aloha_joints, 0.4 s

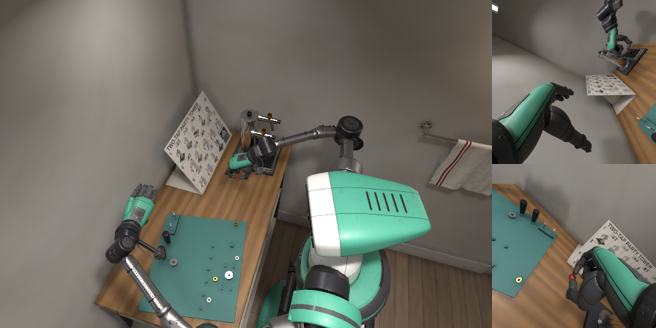R joints 65 93 -56 131 73 -57 36, 440 -296 995, 3 2 -100, 99 16 3, 4, tips 17 32 107, 18 58 108, 7 44 67, -10 42 60, -21 40 54. L joints 89 30 -57 66 122 -60 -76, 642 30 1162, 42 -50 -76, 14 86 -49, 96, tips 15 12 123, 21 -106 124, 4 -106 125, -13 -107 122, -28 -104 102. Torso joints 250. Base. Camera 169 501 2084, 18 -62 -76, -95 -30 2
[1.548, 0.525, -0.996, 1.145, 2.125, -1.049, -1.325, 1.00, 0.015, 0.012, 0.123, 0.021, -0.106, 0.124, 0.004, -0.106, 0.125, -0.013, -0.107, 0.122, -0.028, -0.104, 0.102, 1.135, 1.630, -0.970, 2.295, 1.266, -0.999, 0.622, 0.04, 0.017, 0.032, 0.107, 0.018, 0.058, 0.108, 0.007, 0.044, 0.067, -0.010, 0.042, 0.060, -0.021, 0.040, 0.054, 0.250, 0.000, 0.000, 0.000]

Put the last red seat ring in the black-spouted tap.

[1.550, 0.526, -0.997, 1.147, 2.124, -1.049, -1.323, 1.00, 0.015, 0.012, 0.123, 0.021, -0.106, 0.124, 0.004, -0.106, 0.125, -0.013, -0.107, 0.122, -0.028, -0.104, 0.102, 1.253, 1.823, -1.007, 2.133, 1.620, -0.959, 0.224, 0.01, 0.017, 0.033, 0.106, 0.019, 0.055, 0.107, 0.006, 0.044, 0.067, -0.010, 0.041, 0.060, -0.021, 0.041, 0.053, 0.250, 0.000, 0.000, 0.000]
